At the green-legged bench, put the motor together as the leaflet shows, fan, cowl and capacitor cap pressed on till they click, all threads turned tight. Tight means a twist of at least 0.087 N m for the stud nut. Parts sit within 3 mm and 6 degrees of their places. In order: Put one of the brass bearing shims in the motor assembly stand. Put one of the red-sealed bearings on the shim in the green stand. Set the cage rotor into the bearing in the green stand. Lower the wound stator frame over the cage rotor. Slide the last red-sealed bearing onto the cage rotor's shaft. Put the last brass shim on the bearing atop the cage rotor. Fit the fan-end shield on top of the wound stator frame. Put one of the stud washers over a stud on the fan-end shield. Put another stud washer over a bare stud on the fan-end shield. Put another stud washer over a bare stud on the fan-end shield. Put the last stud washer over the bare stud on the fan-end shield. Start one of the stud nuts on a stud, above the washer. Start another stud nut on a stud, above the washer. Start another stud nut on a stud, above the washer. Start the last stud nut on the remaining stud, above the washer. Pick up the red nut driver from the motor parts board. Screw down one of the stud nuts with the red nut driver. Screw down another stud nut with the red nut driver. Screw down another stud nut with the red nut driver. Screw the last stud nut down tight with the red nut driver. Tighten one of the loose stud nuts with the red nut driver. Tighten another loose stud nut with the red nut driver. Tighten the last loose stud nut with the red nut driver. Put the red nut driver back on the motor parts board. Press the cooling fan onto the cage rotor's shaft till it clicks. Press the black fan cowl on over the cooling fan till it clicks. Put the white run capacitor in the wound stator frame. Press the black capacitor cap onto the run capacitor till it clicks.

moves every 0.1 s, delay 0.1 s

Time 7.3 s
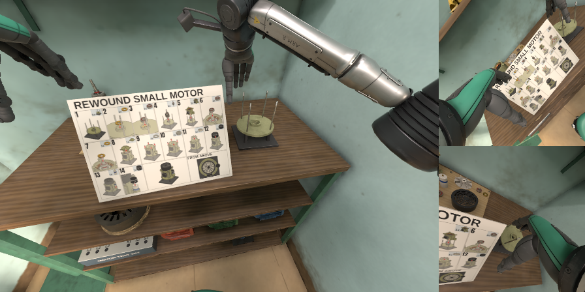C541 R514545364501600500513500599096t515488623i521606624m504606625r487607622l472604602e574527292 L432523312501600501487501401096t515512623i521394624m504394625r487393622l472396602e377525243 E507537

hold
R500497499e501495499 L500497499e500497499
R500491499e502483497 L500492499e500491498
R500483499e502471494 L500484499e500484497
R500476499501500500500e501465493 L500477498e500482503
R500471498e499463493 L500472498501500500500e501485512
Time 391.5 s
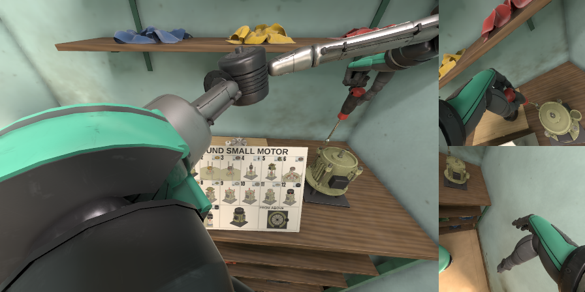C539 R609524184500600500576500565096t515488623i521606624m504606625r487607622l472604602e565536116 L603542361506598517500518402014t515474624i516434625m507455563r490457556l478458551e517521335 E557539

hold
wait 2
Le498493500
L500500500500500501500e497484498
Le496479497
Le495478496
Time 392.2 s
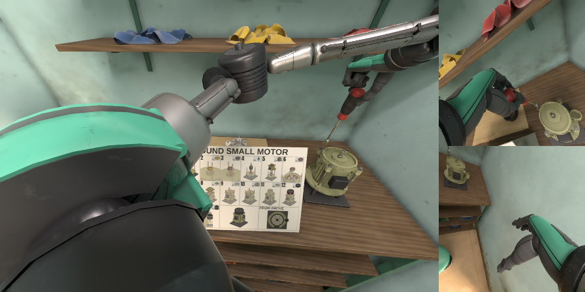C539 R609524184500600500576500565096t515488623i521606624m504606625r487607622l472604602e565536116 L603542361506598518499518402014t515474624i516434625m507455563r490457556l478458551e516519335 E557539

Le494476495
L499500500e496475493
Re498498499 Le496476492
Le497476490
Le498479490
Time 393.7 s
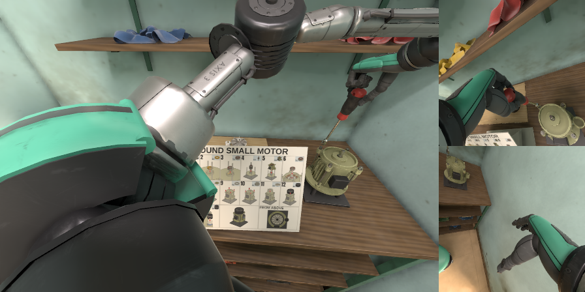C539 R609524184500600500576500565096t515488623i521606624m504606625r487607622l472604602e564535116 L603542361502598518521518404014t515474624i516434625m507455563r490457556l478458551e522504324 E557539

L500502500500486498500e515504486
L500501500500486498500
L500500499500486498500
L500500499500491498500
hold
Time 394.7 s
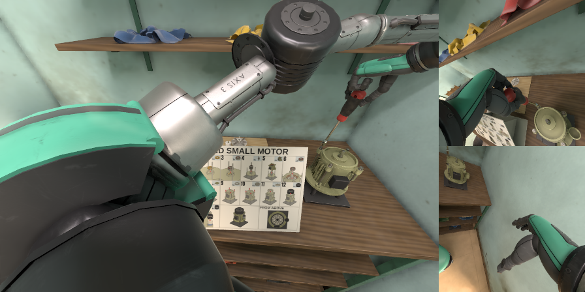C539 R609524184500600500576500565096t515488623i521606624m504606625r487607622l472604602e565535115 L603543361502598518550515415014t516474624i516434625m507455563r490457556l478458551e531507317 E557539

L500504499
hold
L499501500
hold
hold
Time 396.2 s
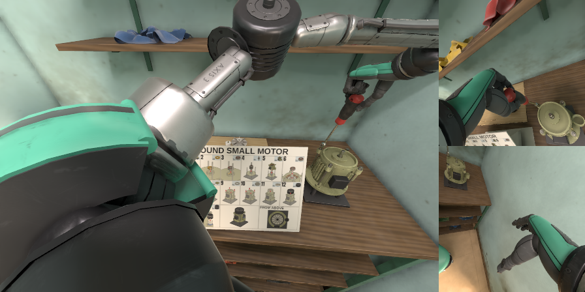C539 R609524184500600500576500565096t515488623i521606624m504606625r487607622l472604602e565535116 L603546360502598519519518403014t516474624i516434625m507455563r490457556l478458551e520504327 E557539

L500502501500520503500
L500502501499520503500
L500502501499521504500t503463484
L500501501500521504500
L500501500500520503500
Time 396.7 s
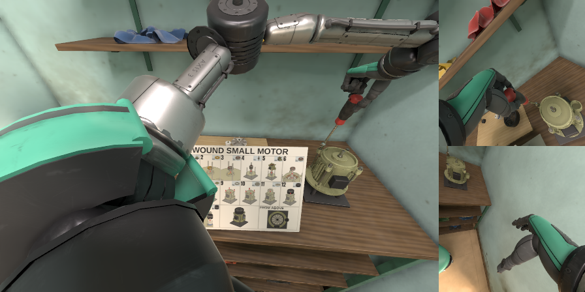C539 R609524184500600500576500565096t515488623i521606624m504606625r487607622l472604602e565535116 L603546360503598518482518403014t517474624i516434625m507455563r490457556l478458551e511504333 E557539

L500502500500520503500
L500501500500520503500
L500501500500520504500
L500502500499520504500
L500502500499521504500
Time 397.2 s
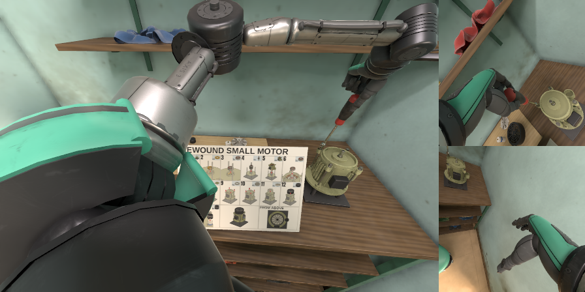C539 R609524184500600500576500565096t515488623i521606624m504606625r487607622l472604602e565535116 L603546360503598518445517418014t516474624i515434625m507455563r490457556l478458551e503505338 E557539

L500502501499521503500
L500502501500520503500
L500501500500520504500
L500502500500520504500
L500502501499520504500
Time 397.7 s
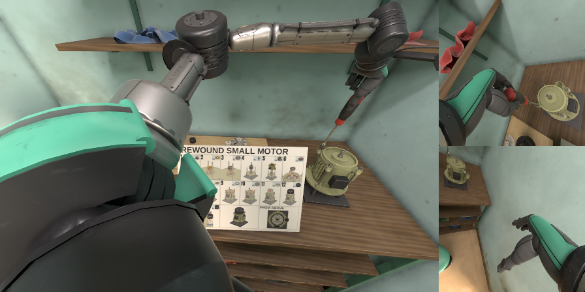C539 R609524184500600500576500565096t515488623i521606624m504606625r487607622l472604602e565535116 L603546360503598518419513443014t516474624i515434625m507455563r490457556l478458551e497509342 E557539

L500501501499520504500
L500502501500521504500
L500502500500521503500
L500502501499520503500
L500502501499520504500
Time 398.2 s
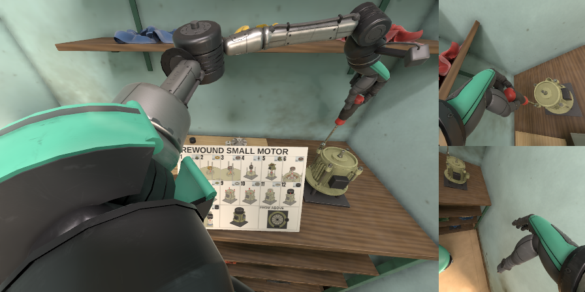C539 R609524184500600500576500565096t515488623i521606624m504606625r487607622l472604602e565535116 L603546360503598517403507476014t516474624i515434625m507455563r490457556l478458551e495512344 E557539

L500502501500520504500
L500502500500520504500
L500502500500520504500
L501502501500519504500
L501502501500515503500
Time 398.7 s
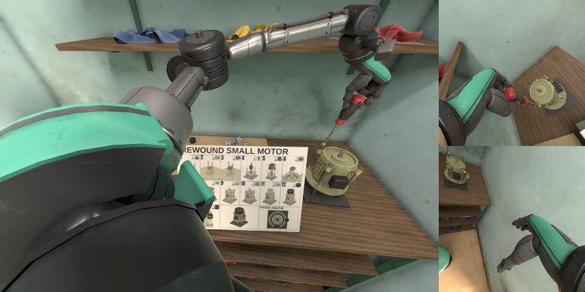C539 R609524184500600500576500565096t515488623i521606624m504606625r487607622l472604602e565535116 L603546360503599517401501511014t516474624i515434625m507455563r490457556l478458551e498516344 E557539

L500502500500510502500
hold
L500502500499501501500
hold
hold
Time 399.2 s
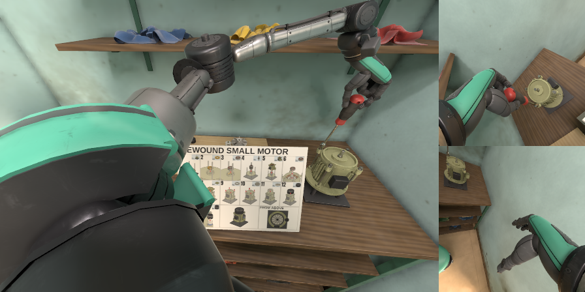C539 R609524184500600500576500565096t515488623i521606624m504606625r487607622l472604602e565535116 L603547360503599517404498526014t516474624i515434625m507455563r490457556l478458551e500517343 E557539

hold
L501500501500508502500
L501500502500517504500
L501500501500522505500
L501500500500520504500
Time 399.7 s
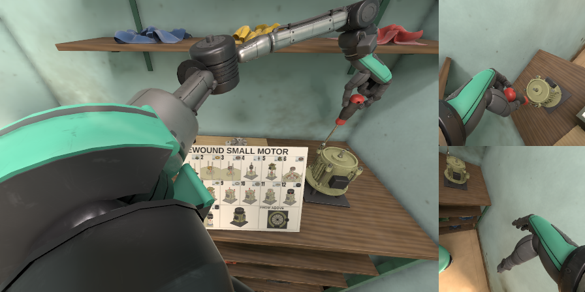C539 R609524184500600500576500565096t515488623i521606624m504606625r487607622l472604602e565535116 L604546360502599516407496537014t516474624i515434625m507455563r490457556l478458551e504518342 E557539

L501497499500510502500
L500495500500498500500
L499493500500484497500
L498492500500472495500e474493510
L498495499500460493500e468490510
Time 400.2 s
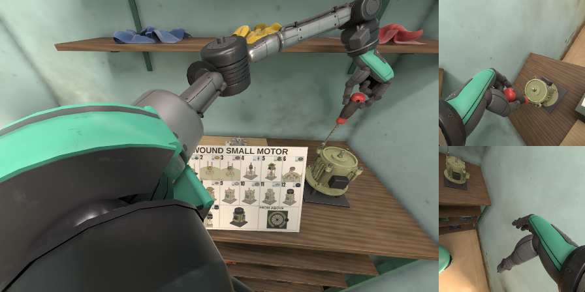C539 R609524184500600500576500565096t515488623i521606624m504606625r487607622l472604602e564535115 L604545360501599516411494544014t515474624i516434625m507455563r490457556l478458551e507517340 E557539

L499497499500452491500e471487507
L500499499500449490500
L500500499499448490500
L500501500499446490500e506485493
L501500500500443490500
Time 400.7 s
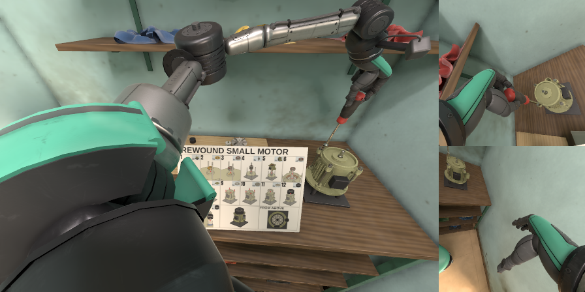C539 R609524184500600500576500565096t515488623i521606624m504606625r487607622l472604602e565535115 L603544360502599516406507466014t515474624i516434625m507455563r490457556l478458551e496512343 E557539

L501498500500440490500e533484481
L501498500500439490500
L500498500500439490500e549493470
L500500500500439490500
L500499500500444491500
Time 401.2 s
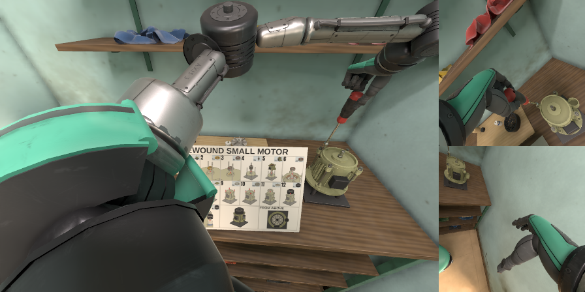C539 R609524184500600500576500565096t515488623i521606624m504606625r487607622l472604602e564535116 L603544361503599517482517403014t515474624i516434625m507455563r490457556l478458551e511506334 E557539

L500499499500454493500
L499500498500468496500
L499500498500484498500
hold
hold
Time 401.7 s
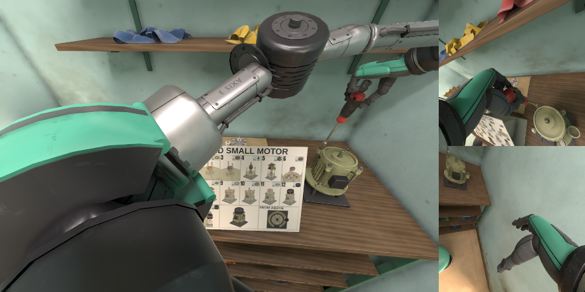C539 R609524184500600500576500565096t515488623i521606624m504606625r487607622l472604602e564535116 L603544360503598518549515414014t515474624i516434625m507455563r490457556l478458551e530510320 E557539

hold
L499502499500513503500e486492512
L499503499501528506500
L498503500501544508500
L498503500500554509500e449492537
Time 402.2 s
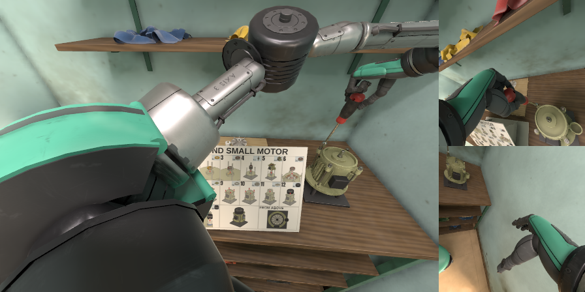C539 R609524184500600500576500565096t515488623i521606624m504606625r487607622l472604602e564535116 L603545360502598519533517407014t515474624i516434625m507455563r490457556l478458551e525508324 E557539

L498501500499560510500
L498501499500561511500e449504530
L500501500500562511500
L501501500500561511500e464511518
L501501501500558510500
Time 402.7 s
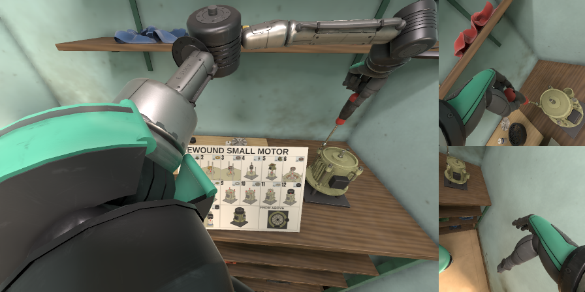C539 R609524184500600500576500565096t515488623i521606624m504606625r487607622l472604602e565535116 L603545360502598518445516418014t515474624i516434625m507455563r490457556l478458551e501508340 E557539

L501500500499554509500
L501500501499552509500
L501500502499551509500
L501500501499550508500
L501499500499544507500
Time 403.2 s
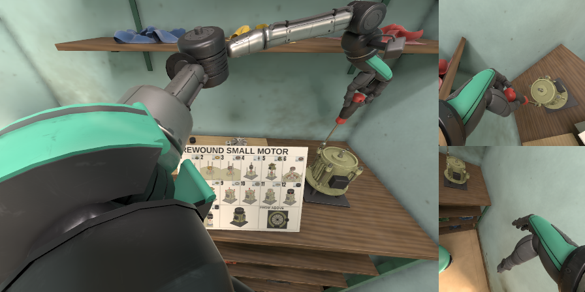C539 R609524184500600500576500565096t515488623i521606624m504606625r487607622l472604602e565535115 L603545360501598517400500509014t515474624i516434625m507455563r490457556l478458551e498515343 E557539

L500499499500533505500
L500497499500515503500
L500496500500497500500e498495499
L499495500500481497500e482493507
L498495500500469494500e471493511
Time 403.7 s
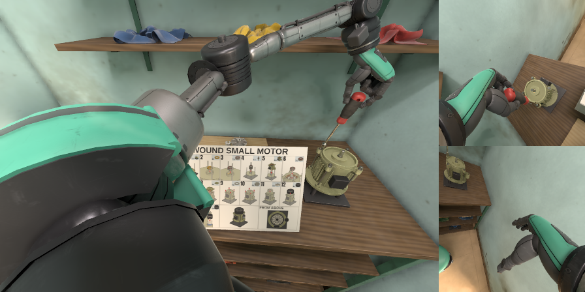C539 R609524184500600500576500565096t515488623i521606624m504606625r487607622l472604602e564535116 L603545360501599516413493550014t515474624i516434625m507455563r490457556l478458551e508517340 E557539

L498496500499459492500e468491510
L499499500499452491500e473487505
L500499499499448491500
L501500499500447491500
L501499499500446490500
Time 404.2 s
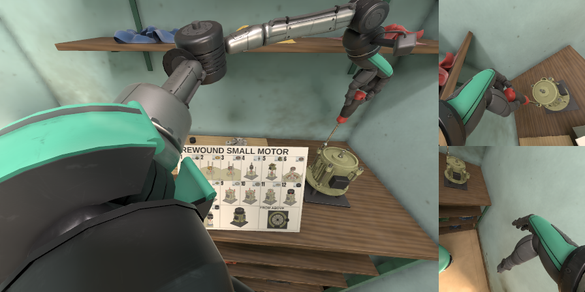C539 R609524184500600500576500565096t515488623i521606624m504606625r487607622l472604602e565535115 L603544360502599516402505480014t515474624i516434625m507455563r490457556l478458551e496511343 E557539

L500499500500443490500e521483486
L500499501500440490500
L500498501501438490500
L500499500501439490500e552495469
L501499500501439490500
